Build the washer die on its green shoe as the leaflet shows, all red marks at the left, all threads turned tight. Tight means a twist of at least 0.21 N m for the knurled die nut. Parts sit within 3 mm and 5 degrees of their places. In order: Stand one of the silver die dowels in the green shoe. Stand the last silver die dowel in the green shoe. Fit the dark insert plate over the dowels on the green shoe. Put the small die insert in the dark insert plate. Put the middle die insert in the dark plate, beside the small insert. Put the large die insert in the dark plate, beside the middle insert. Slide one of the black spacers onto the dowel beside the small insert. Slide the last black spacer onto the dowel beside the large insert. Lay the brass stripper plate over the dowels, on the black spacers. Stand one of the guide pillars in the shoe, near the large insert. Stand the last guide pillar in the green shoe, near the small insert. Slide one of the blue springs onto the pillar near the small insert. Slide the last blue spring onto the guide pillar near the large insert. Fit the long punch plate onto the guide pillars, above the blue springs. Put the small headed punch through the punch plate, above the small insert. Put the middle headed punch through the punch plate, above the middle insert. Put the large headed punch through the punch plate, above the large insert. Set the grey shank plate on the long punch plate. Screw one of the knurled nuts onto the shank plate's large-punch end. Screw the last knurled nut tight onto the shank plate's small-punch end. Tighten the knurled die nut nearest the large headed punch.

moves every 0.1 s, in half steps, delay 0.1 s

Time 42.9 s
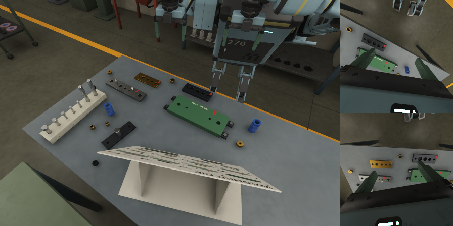C552 R502603436499600500596501471110e479558509 L574601409501600500596499471110e646558388

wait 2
R499500502
R496500502498502499500
R495500503497504497500
R493502505498506496500e498508512
R492502507498506496500e499510514
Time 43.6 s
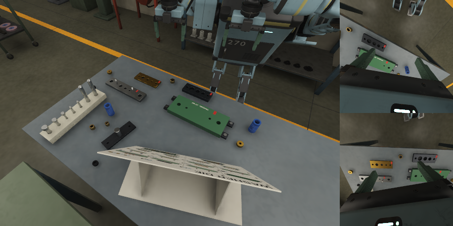C552 R502603437500600499595499469110e478559510 L574601409501600500596499471110e646558388

R491502508497508495500e495516516
R490504510497508495500e493520518
R488504508496508492500e493522518
R488506508496510492500e492528517
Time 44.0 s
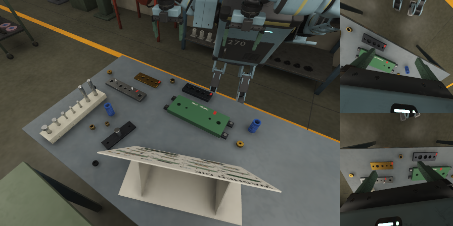C552 R500604438504600496593495464110e478562514 L574600409501600500596499471110e646558388

R491506508495510491500e491532518
R492508507496508489500e490534515
R492510507496510489500e489540514
R495512503494510488500e490540512
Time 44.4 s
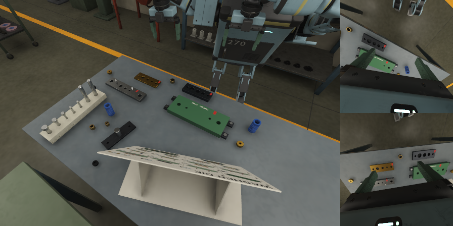C552 R497605440511599492590486458110e476569518 L574601409501600500596499471110e646558388

R499512502496506486500e488542511
R500514500496506486500e487546503
R504514495496506486500e487548497
R508514493497502485500e486548491
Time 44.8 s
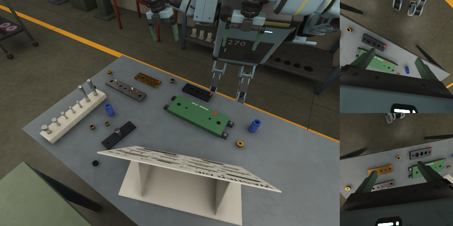C552 R497608441521597487585476453110e473579520 L574601409501600500596499471110e646558388

R512514492499500486500e486548486
R516514487497500487500e487546481
R519512482497498487500e487540474
R522510479499496489500e488536467
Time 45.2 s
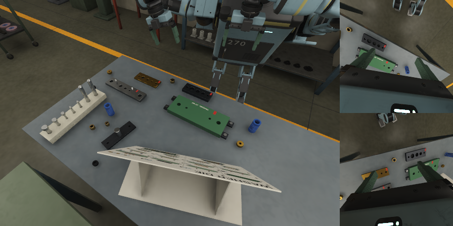C552 R499611439531594484581465453110e470590517 L574601409501600500596499471110e646558388

R526508477500494490500e487534462
R529506477501494493500e490532456
R530502475499492494500e491522454 Le502496501
R533500475500490497500e491514451
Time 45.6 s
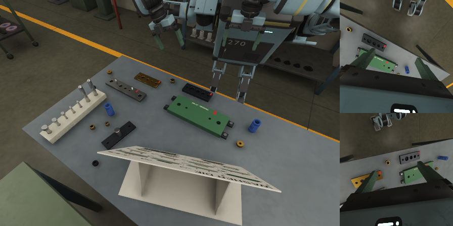C552 R504613434539591485580459456110e467597509 L574600409501600499596499471110e646558388

R537496473501490498500e493506445 Le502498501
R536496475502490501500e496498445
R533494478502490504500e497494446
R535492479503490505500e499486448
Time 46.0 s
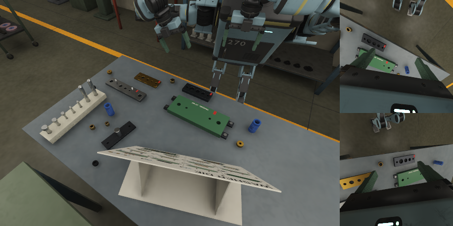C552 R512613428541591489583458462110e466599497 L574601409501600500596499471110e646558388

R534490481504490508500e500478449
R531490484502490510500e502476453
R528490484503492513500e505474455 Le500502500
R526490487501492514500e509466461
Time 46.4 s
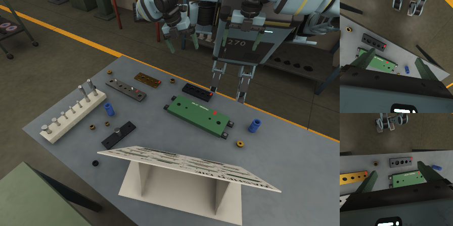C552 R519611424536593495588464467110e466595486 L574601409501600500596499471110e646557388

R523488488501494514500e509466464
R520488491501496514500e511464468
R518490491503496515500e513458472
R513490493503498515500e513462474
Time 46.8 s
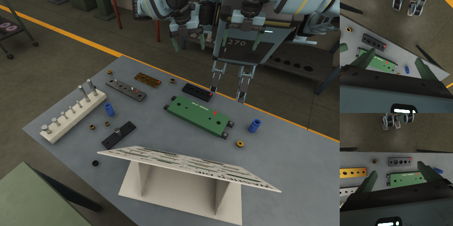C552 R524608421526597498592475471110e468587477 L574601409501600500596499471110e647557388

R511488493500498516500e515460479
R508490496500498516500e511464486
R507490498501500514500e514464486
R505492497500500513500e514466489
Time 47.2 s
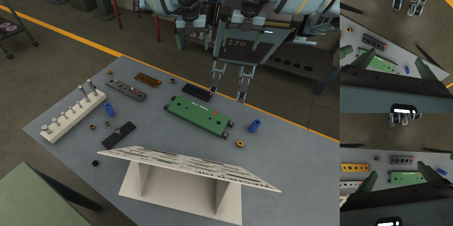C552 R527606419514599499595487472110e471579473 L574601409501600500596499471110e646557388

R503492497500502513500e512472492
R501492498500502510500e511476493
R501492498501500508500e508478496
R501494498499500507500e508482496
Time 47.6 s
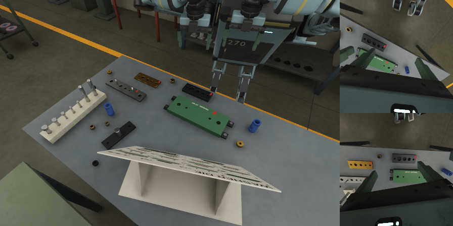C552 R528604419505600500596496471110e473572471 L574601409501600500596499471110e646558388

R500498500501502506500e507486498
R500498500
R500498500499500502500
hold
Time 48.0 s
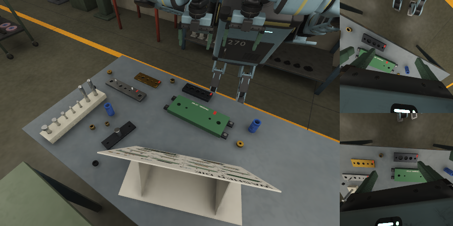C552 R528603419500600500596500471110e475569470 L574601409501600500596499471110e647557388

hold
L503492493
L509484482
L523484459
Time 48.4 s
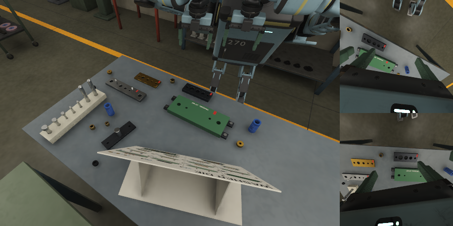C552 R528603419500600500596500471110e475569470 L574601409501600500596499471110e647557388

L533490437
L541496420
L542500416
L538500425
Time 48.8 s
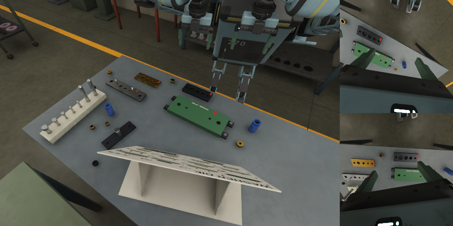C552 R528603419500600500596500471110e475569470 L581597395501600500596499471110e655559385

L532502436
L525508453
L517512470
L507512485
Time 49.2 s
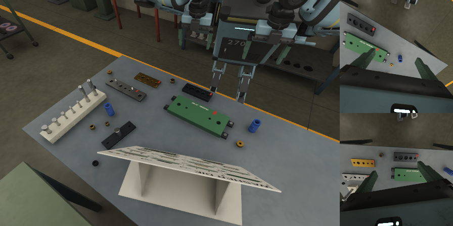C552 R528603419500600500596500471110e475569470 L588598381501600500596499471110e662563382

L501510496
hold
L500502500
hold
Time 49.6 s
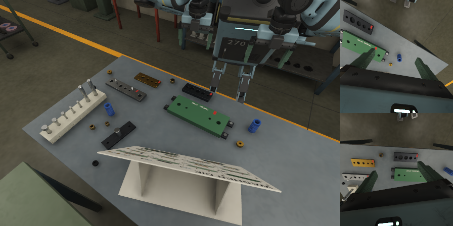C552 R528603419500600500596500471110e475569470 L589600379501600500596499471110e663565381

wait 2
B500499500
B501497501
B502493503
B502489505
